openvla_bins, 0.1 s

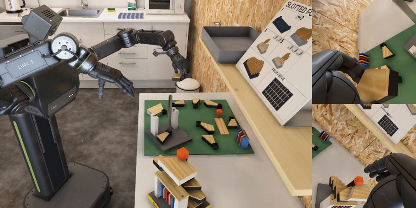R -124 -28 761, 13 84 53, 99 -13 -4, 81, tips 13 -10 103, 18 89 104, 3 90 105, -11 90 102, -24 88 86. L 125 -141 1249, 20 74 64, -55 -45 70, 31, tips 12 -15 105, 20 -61 105, 5 -57 105, -8 -35 47, -18 -35 43. Base. Camera 1561, 1 -85 -53

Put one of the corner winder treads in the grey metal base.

128 128 128 128 128 128 255 128 128 128 128 128 128 128 128 128 128 128 128 128 128 128 123 134 112 128 116 121 54 128 128 128 128 128 128 128 128 128 128 128 128 128 128 128 128 128 128
